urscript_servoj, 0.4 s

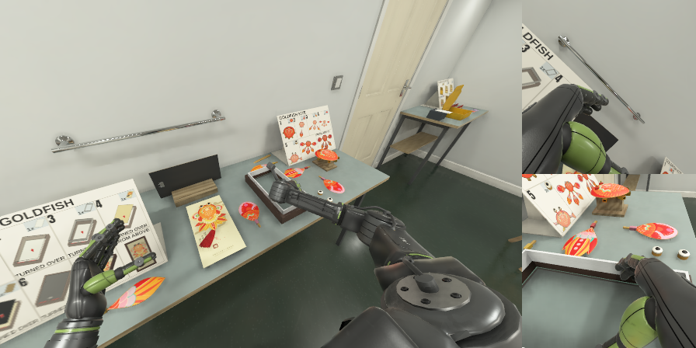R joints 39 48 -49 92 8 -84 138, 582 -404 54, 62 1 -79, 0 -100 -1, 96, tips 13 -11 121, 21 120 114, 5 113 118, -12 122 112, -29 120 90. L joints -13 15 -6 133 49 -15 49, 423 107 255, 47 -88 10, -83 -48 -29, 96, tips 15 12 123, 21 -106 124, 4 -106 125, -13 -107 122, -28 -104 102. Torso joints 380. Base. Camera 98 -42 603, 70 -37 -60, -47 -88 0
servoj([0.6860, 0.8302, -0.8604, 1.6034, 0.1417, -1.4674, 2.4156]) # right
rq_move(0) # right
set_thumb([0.013, -0.011, 0.121]) # right
set_index([0.021, 0.120, 0.114]) # right
set_middle([0.005, 0.113, 0.118]) # right
set_ring([-0.012, 0.122, 0.112]) # right
set_little([-0.029, 0.120, 0.090]) # right
servoj([-0.2300, 0.2691, -0.1055, 2.3257, 0.8588, -0.2575, 0.8524]) # left
rq_move(0) # left
set_thumb([0.015, 0.012, 0.123]) # left
set_index([0.021, -0.106, 0.124]) # left
set_middle([0.004, -0.106, 0.125]) # left
set_ring([-0.013, -0.107, 0.122]) # left
set_little([-0.028, -0.104, 0.102]) # left
set_torso([0.380])
set_base([0.000, 0.000, 0.0000])

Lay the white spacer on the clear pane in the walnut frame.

servoj([0.6602, 0.8145, -0.8794, 1.5708, 0.1069, -1.4330, 2.4498]) # right
set_thumb([0.015, -0.029, 0.113]) # right
set_index([0.021, 0.123, 0.113]) # right
set_middle([0.004, 0.124, 0.114]) # right
set_ring([-0.012, 0.125, 0.109]) # right
set_little([-0.029, 0.120, 0.089]) # right
servoj([-0.2316, 0.2726, -0.1078, 2.3232, 0.8610, -0.2514, 0.8507]) # left
set_torso([0.381])
set_base([0.000, 0.000, -0.0002])
